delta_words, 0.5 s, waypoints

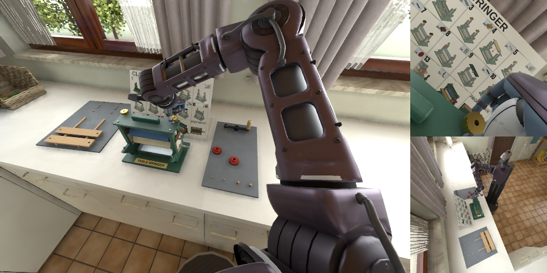R -116 350 435, 0 100 0, 21 0 98, 15, tips 11 19 104, 15 58 106, 5 36 55, -8 33 50, -18 33 45. Base. Head -28 46. Camera 561, 0 72 69, 100 0 0

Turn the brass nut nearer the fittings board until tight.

R right 2 near 1 ccw 36 open 4t500498500i499503500m500500506r500500503l500500503 B500500500
